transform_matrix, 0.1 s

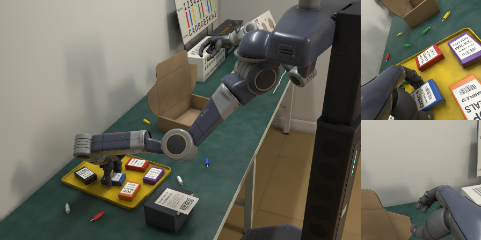R 589 -255 238, 24 72 -65, 97 -16 18, 32, tips 15 23 125, 24 70 126, 6 70 125, -10 40 66, -22 39 59. L 507 442 21, 0 0 -100, -40 92 0, 49, tips 15 -11 125, 23 -75 126, 6 -76 126, -10 -41 66, -21 -39 59. Base. Camera -379 1111 858, 56 -67 -50, -79 -62 -5
right matrix: -0.027 0.971 0.236 0.589 0.675 -0.157 0.721 -0.255 0.737 0.179 -0.652 0.238; gripper: 0.032; thumb: 0.015 0.023 0.125; index: 0.024 0.070 0.126; middle: 0.006 0.070 0.125; ring: -0.010 0.040 0.066; little: -0.022 0.039 0.059
left matrix: -0.915 -0.403 0.001 0.507 -0.403 0.915 -0.002 0.442 0.000 -0.002 -1.000 0.021; gripper: 0.049; thumb: 0.015 -0.011 0.125; index: 0.023 -0.075 0.126; middle: 0.006 -0.076 0.126; ring: -0.010 -0.041 0.066; little: -0.021 -0.039 0.059
base: 0.000 0.000 0.000

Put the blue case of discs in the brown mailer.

right middle: 0.006 0.070 0.126; little: -0.021 0.039 0.059
left matrix: -0.915 -0.403 0.000 0.507 -0.403 0.915 -0.003 0.441 0.001 -0.002 -1.000 0.021; gripper: 0.032; thumb: 0.015 -0.021 0.124; index: 0.023 -0.072 0.125; middle: 0.006 -0.071 0.124; little: -0.022 -0.039 0.059
